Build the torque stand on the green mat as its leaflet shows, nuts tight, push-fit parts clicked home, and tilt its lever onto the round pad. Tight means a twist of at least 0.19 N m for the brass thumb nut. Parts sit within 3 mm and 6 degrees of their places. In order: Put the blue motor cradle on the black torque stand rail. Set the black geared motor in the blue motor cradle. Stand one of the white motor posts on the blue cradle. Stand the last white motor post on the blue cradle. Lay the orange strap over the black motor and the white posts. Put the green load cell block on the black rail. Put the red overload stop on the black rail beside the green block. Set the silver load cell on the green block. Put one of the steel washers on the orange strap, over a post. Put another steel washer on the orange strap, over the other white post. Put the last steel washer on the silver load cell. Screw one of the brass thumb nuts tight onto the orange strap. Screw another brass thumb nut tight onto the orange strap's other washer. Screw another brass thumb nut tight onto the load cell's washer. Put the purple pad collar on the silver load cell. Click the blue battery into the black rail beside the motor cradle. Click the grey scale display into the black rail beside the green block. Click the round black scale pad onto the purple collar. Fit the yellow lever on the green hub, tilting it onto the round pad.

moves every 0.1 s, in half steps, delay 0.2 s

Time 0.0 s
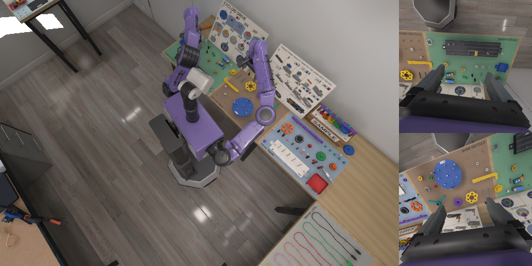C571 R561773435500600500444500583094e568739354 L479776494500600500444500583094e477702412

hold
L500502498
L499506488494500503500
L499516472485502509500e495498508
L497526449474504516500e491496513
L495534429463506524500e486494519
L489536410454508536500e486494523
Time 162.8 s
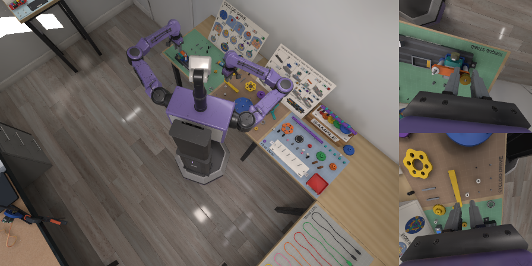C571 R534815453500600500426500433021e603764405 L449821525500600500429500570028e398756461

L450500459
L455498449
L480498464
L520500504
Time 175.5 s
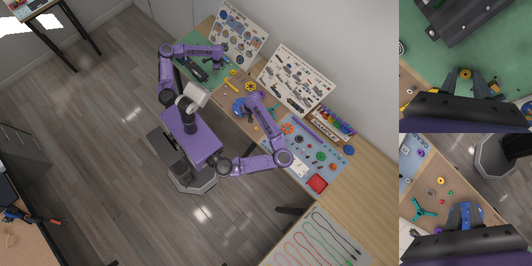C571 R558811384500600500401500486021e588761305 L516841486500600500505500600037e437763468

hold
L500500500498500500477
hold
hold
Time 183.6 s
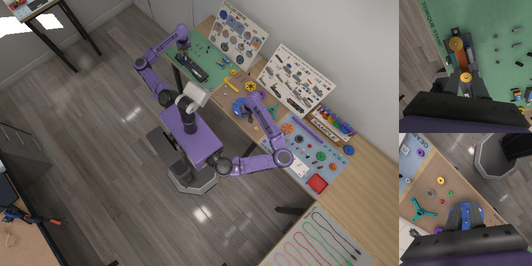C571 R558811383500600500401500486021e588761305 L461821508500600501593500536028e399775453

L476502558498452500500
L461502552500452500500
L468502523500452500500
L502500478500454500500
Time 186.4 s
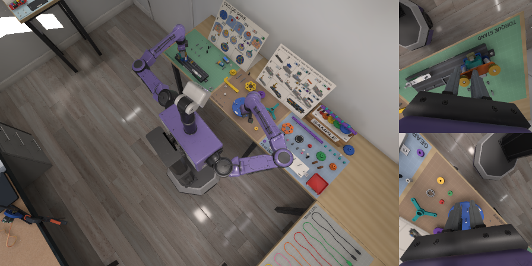C571 R558811383500600500401500486021e588761305 L456821511501600500481500598028e397775452

L532500525500454500500
L476500504500464500500
L438500478500476498500
L441500466
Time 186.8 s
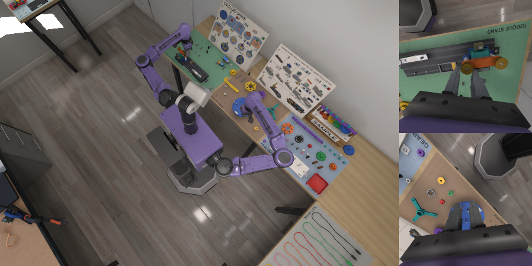C571 R558811384500600500401500486021e588761305 L463821514500600500457500590028e402771456

L469500471
L522500498
L560500524
L559500536
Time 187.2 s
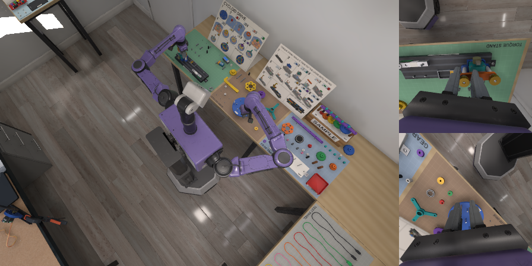C571 R558811383500600500401500486021e588761305 L457821510501600500453500588028e397775451

L529500529
L478498502
L438498476
L441498464
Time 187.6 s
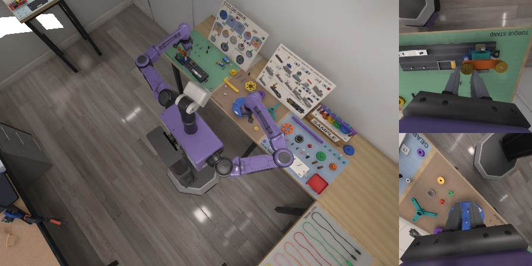C571 R558811384500600500401500486021e588761305 L463821514500600499453500588028e402771456

L469500471
L522500498
L562500522
L559500534
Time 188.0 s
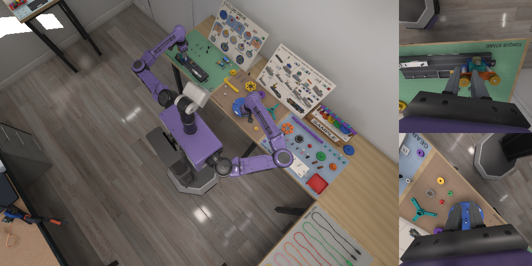C571 R558811383500600500401500486021e588761305 L458821510501600500453500588028e397775451

L529500527
L478500502
L438500476
L441500466
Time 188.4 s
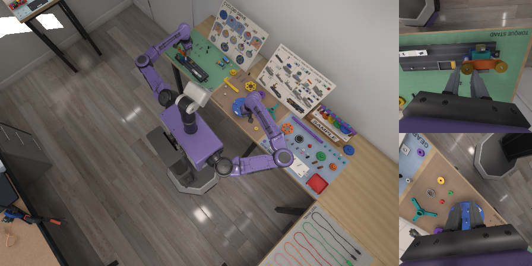C571 R558811384500600500401500486021e588761305 L462821513500600500453500588028e402771456

L471500471
L522500498
L562500522
L557500534
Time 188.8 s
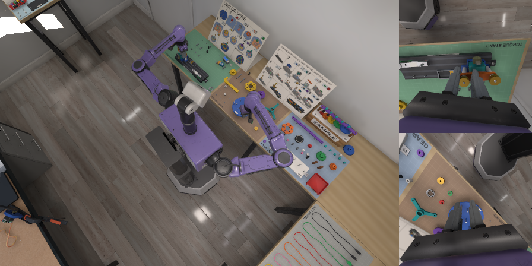C571 R558811383500600500401500486021e588761305 L457821510501600500453500588028e397775451

L529500527
L478498502
L440500476
L443500466
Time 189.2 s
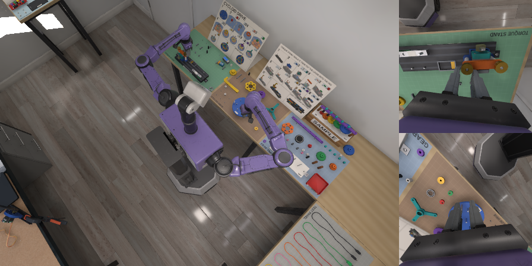C571 R558811384500600500401500486021e588761305 L462821513500600500453500588029e402771456

L471500471
L522500498
L560500522
L557500534
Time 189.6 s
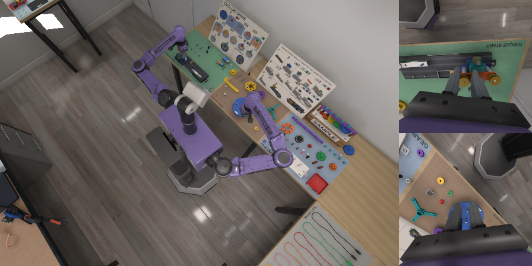C571 R558811383500600500401500486021e588761305 L458821510501600500453500588029e397775451

L529500529
L478498502
L438498478
L441498468
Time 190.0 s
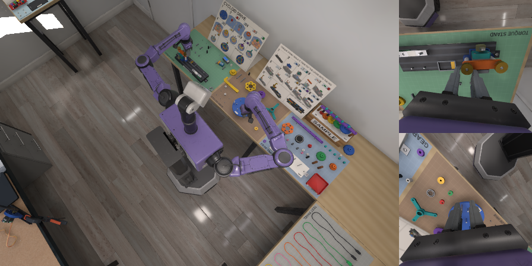C571 R558811384500600500401500486021e588761305 L462822513500600500453501588029e402771456

L460500474
hold
hold
hold
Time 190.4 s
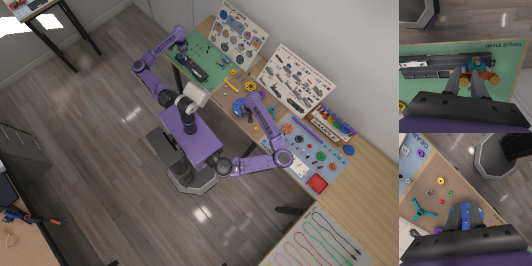C571 R558811383500600500401500486021e588761305 L456821510501600500453500588028e396776451

hold
hold
L502500496
L511500495
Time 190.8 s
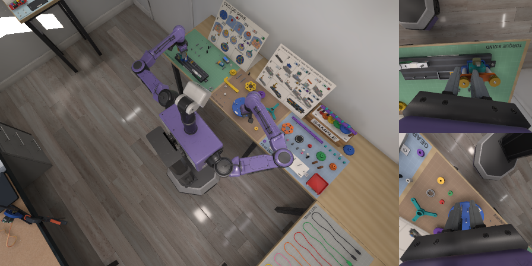C571 R558811383500600500401500486021e588761305 L455822509500600500453500588028e396776451

L539500510
L563498528
L559498536
L537498532
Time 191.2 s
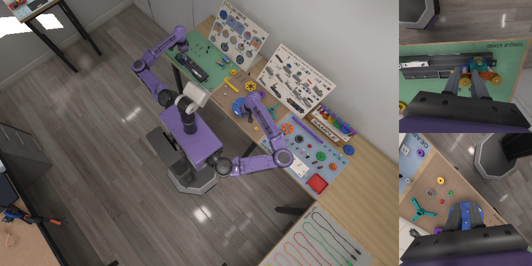C571 R558811384500600500401500486021e588761305 L459822511500600500452500588029e399774453

L505500515
L478498500
L465498488
L461500484
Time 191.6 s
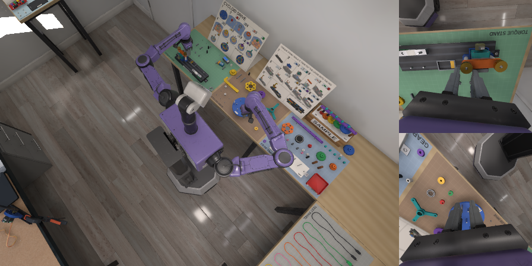C571 R558811383500600500401500486021e588761305 L463821514500600500453500588029e403771456

L460500482
L460502482
L472500481
L492500483
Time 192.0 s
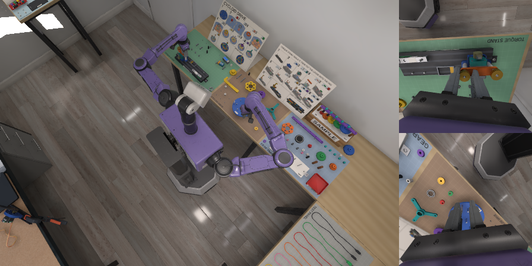C571 R558811383500600500401500486021e588761305 L457821511501600500453501588028e398775452

L532500503
L564500524
L559500534
L531500529
